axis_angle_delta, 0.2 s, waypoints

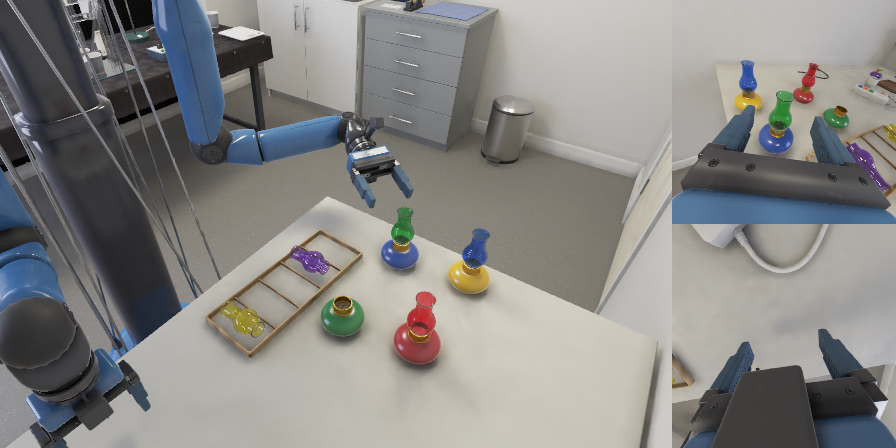R 415 -259 54, 0 0 -100, 0 -100 0, 94. L 455 369 130, 86 -44 -25, -45 -89 0, 79. Base. Camera 839 -258 654, -50 59 -64, 76 65 0

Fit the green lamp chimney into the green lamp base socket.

right position: 0.0 0.0 0.0
left position: 1.0 -0.4 -1.1
base: 0.0 0.0 0.0
